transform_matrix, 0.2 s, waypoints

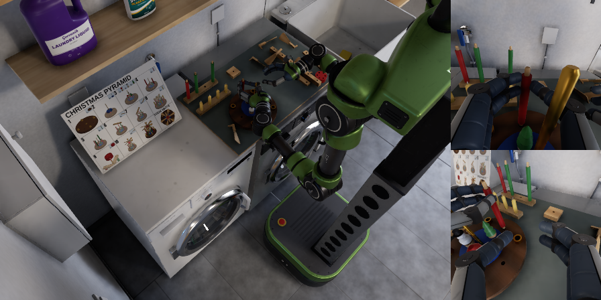R 555 -55 972, 71 57 -42, 62 -78 0, 39, tips 0 -28 145, 12 27 147, -12 27 147. L 580 63 990, 98 -17 -10, -17 -98 1, 9, tips 0 13 144, 12 -13 146, -12 -13 146. Base. Camera -115 857 2198, 36 -36 -86, -69 -72 1
right matrix: 0.331 0.622 0.710 0.555 0.258 -0.783 0.566 -0.055 0.908 -0.005 -0.420 0.972; gripper: 0.039; thumb: 0.000 -0.028 0.145; index: 0.012 0.027 0.147; middle: -0.012 0.027 0.147
left matrix: 0.101 -0.174 0.980 0.580 -0.006 -0.985 -0.174 0.063 0.995 0.012 -0.100 0.990; gripper: 0.009; thumb: 0.000 0.013 0.144; index: 0.012 -0.013 0.146; middle: -0.012 -0.013 0.146
base: 0.000 0.000 0.000

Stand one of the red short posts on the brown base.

right matrix: 0.331 0.622 0.710 0.555 0.257 -0.783 0.566 -0.055 0.908 -0.004 -0.419 0.972; index: 0.012 0.028 0.147; middle: -0.012 0.028 0.147
left matrix: 0.100 -0.174 0.980 0.580 -0.006 -0.985 -0.174 0.064 0.995 0.011 -0.100 0.983; gripper: 0.000; thumb: 0.000 0.001 0.139; index: 0.012 -0.002 0.142; middle: -0.012 -0.001 0.142
